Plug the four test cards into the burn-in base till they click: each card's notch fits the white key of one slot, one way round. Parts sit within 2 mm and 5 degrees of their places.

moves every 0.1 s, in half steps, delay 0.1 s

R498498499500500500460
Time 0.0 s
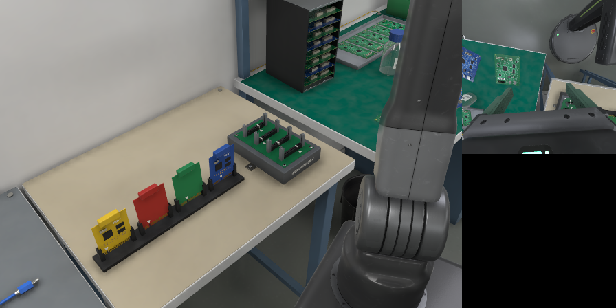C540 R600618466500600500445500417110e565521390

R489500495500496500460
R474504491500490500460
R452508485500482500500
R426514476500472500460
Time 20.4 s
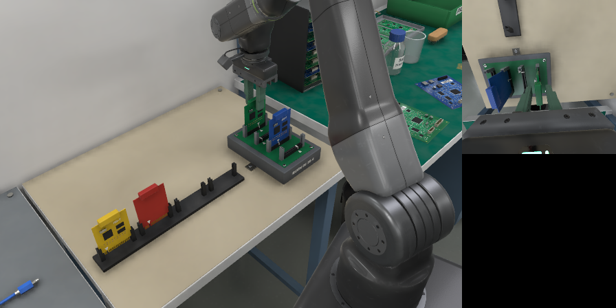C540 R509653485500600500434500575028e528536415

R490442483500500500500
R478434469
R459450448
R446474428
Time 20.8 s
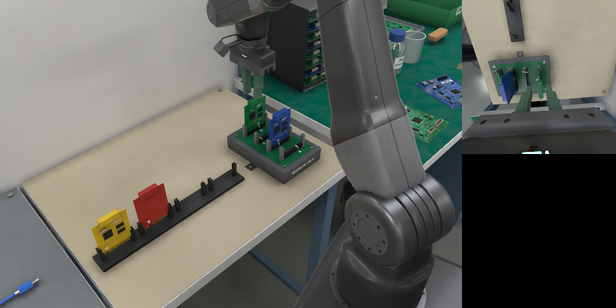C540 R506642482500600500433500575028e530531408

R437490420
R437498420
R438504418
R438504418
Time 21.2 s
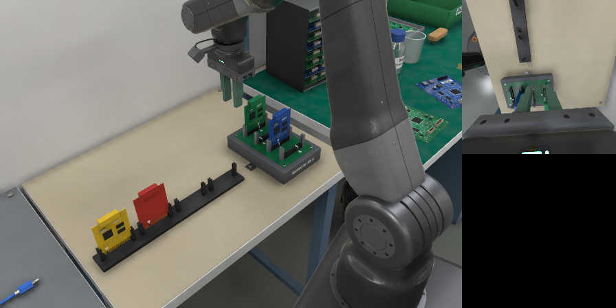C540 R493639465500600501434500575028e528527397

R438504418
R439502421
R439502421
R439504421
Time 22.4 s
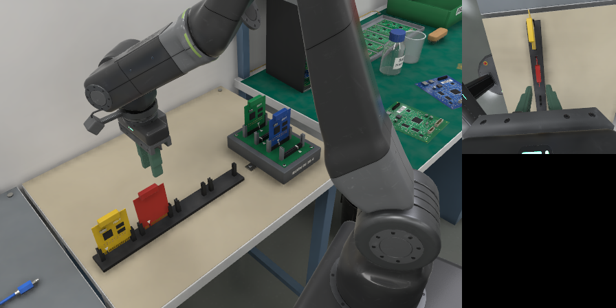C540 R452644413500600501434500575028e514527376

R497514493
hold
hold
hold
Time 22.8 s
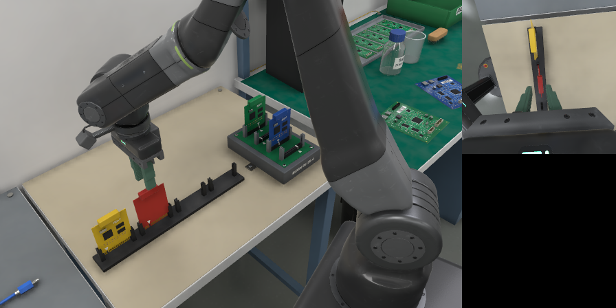C540 R450648410500600500434500575028e511529376

hold
hold
R503498502
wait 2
R503500500
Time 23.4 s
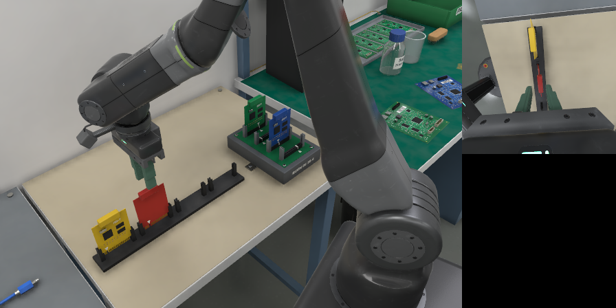C540 R450648411500600500434500575028e511529376

hold
R503502500
R503516500
R504532498
R503540500
R501540498
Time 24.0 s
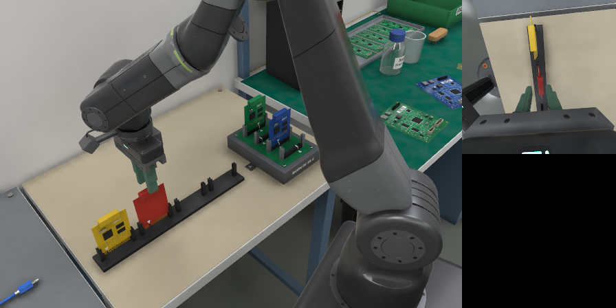C540 R451652411500600500434500575028e509530376

R501530498
R503518500
hold
hold
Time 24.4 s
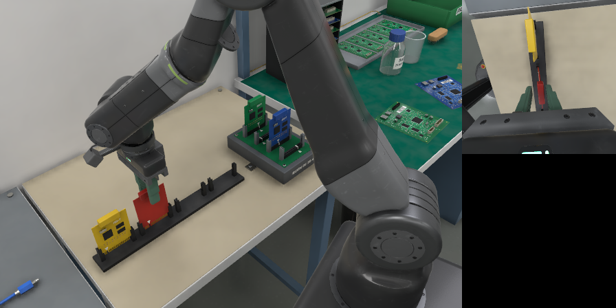C540 R450659411500600500434500575028e504532378

R501498498500500500472
hold
hold
hold
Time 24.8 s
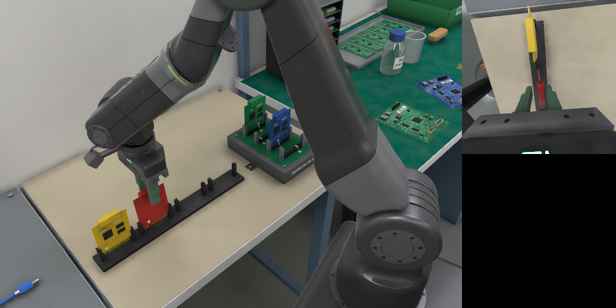C540 R450659411500600500434500575028e504533378

hold
hold
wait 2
R502486501
R502470501
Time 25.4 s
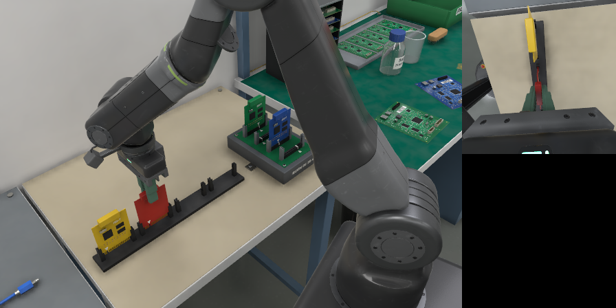C540 R450659411500600500434500575011e504533378

R504446501500498500500
R510428503500494500500
R525426513500476500500
R543434526500454500500
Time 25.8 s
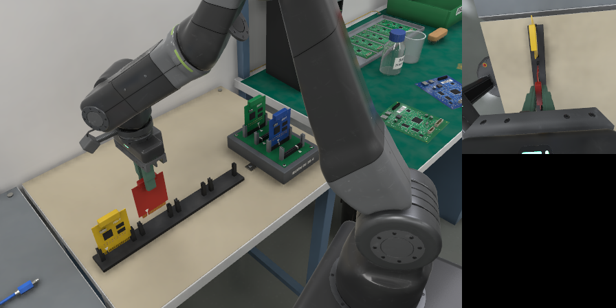C540 R451648411500600500432500573011e511528376

R559452535500432500500
R569470541500414500500
R574486544500406500500
R576492545501406498500
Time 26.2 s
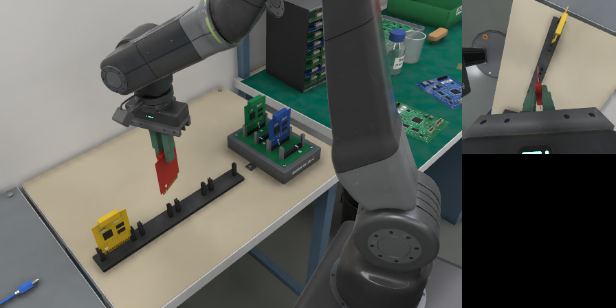C540 R463638418499600500405499532011e524523376

R577496544501406498500
R577498544501404498500
R576498545501404498500
R576496545501406498500
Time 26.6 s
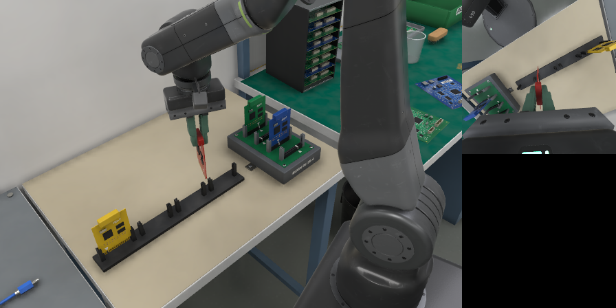C540 R480637429499600500408499461011e532521378

R576496545501406498500
R576498545501404498500
R576498545501404498500
R576498545501404498500
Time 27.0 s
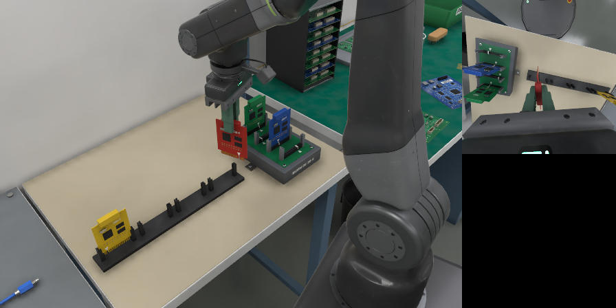C540 R496636439500600500458500409011e538520380

R576498545500406500500
R574498544500406500500
R574498544501412498500
R574502544501422498500
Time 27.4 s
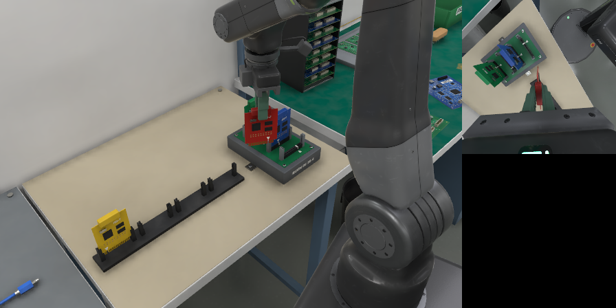C540 R513636449499600499529499404011e542520383

R573510543501446498500
R563518539501472498500
R541522525501488498500
R519524511
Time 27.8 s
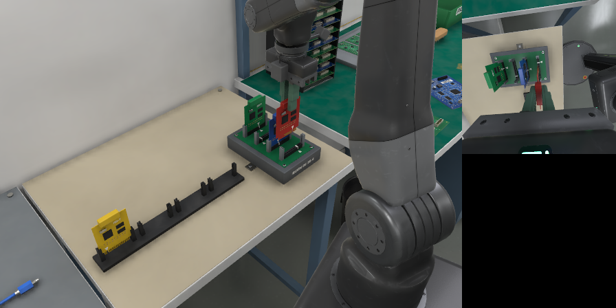C540 R529638459500600499565500424011e545521389

R506514502
hold
hold
hold
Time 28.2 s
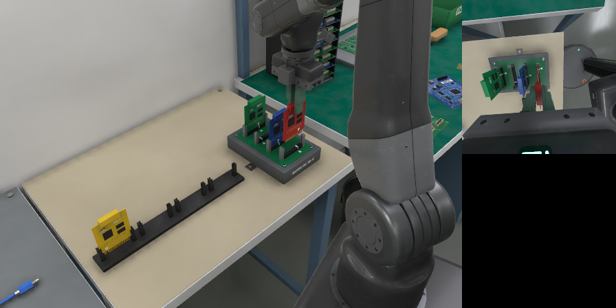C540 R531641460500600500567499425011e544522392

hold
hold
hold
R498500496
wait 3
R500508500
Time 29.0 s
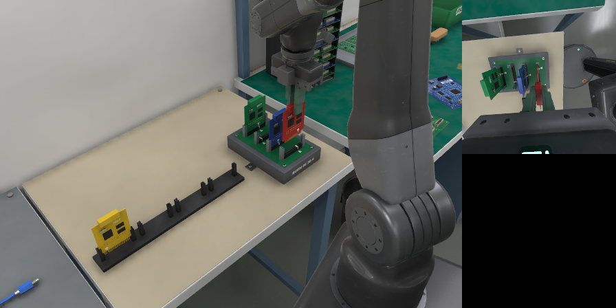C540 R531642460500600500566499425011e544522392

R502516501
R503524500
R501526498502500501500
R498528499
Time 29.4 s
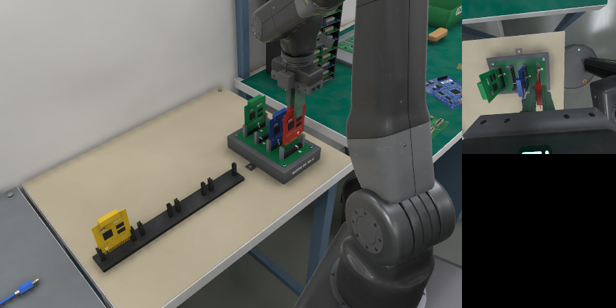C540 R531644460500600500566499425011e543523394

R500528497
R501526498
R501520498
R500518497
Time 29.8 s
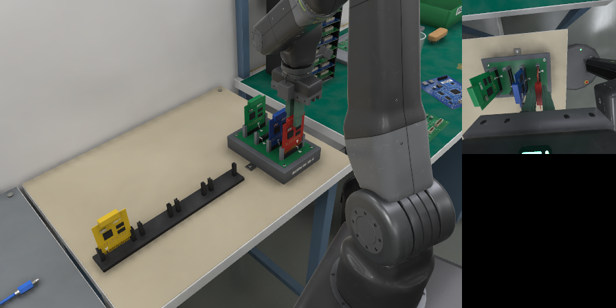C540 R531651460500600500566500425011e541525398

R500520497
R501520498
R501518498
hold
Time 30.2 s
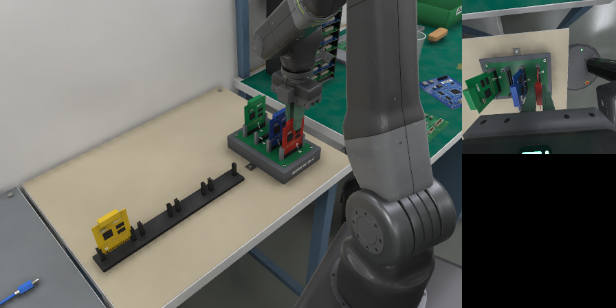C540 R531653460500600500567501425011e541525400

hold
R500506497
R500496497
R500494497
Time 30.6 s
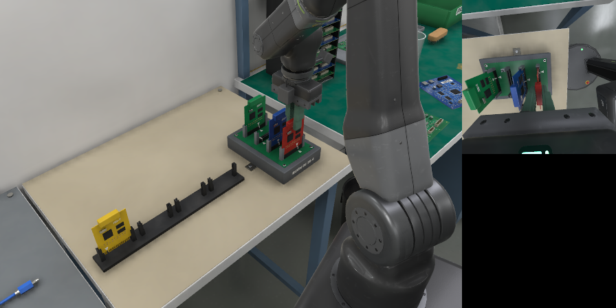C540 R531653460500600500567500425011e541525400

hold
hold
R501496498500500500517
R501498498
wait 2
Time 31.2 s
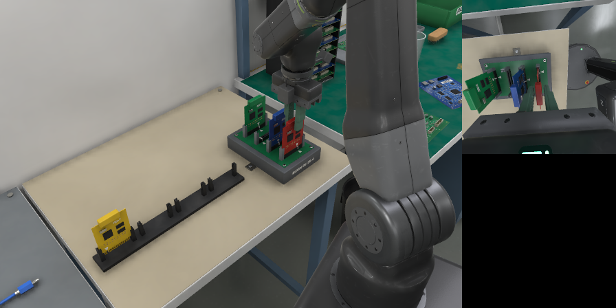C540 R531653460500600500567500425028e541525400

R500500497
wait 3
R501482498
R498462496
R484444488
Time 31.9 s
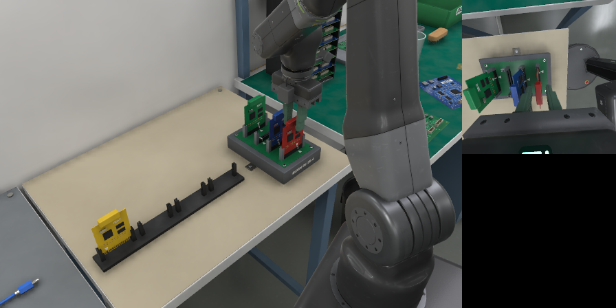C540 R531652460500600500567500425028e541525399

R468436476
R445452460
R424474448
R415492443
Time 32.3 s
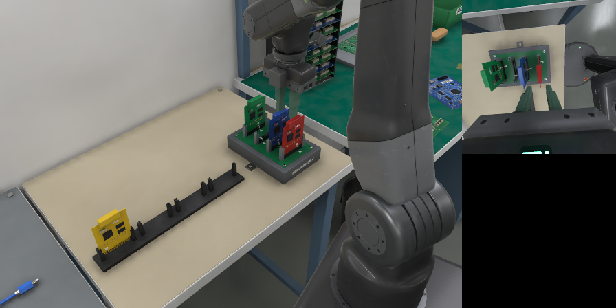C540 R524640455500600500566500425028e543521388

R414500442
R414504442
R414504442
R414504442
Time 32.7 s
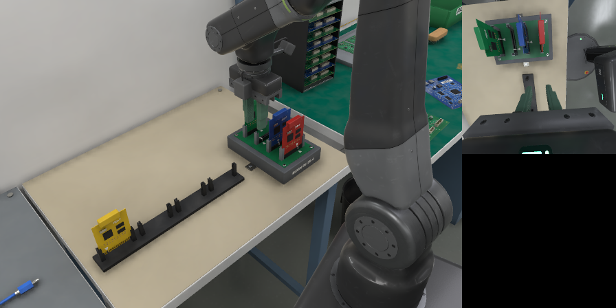C540 R505639443500600500567500425028e540520381

R414504442
R415504443
R415504443
R414504442
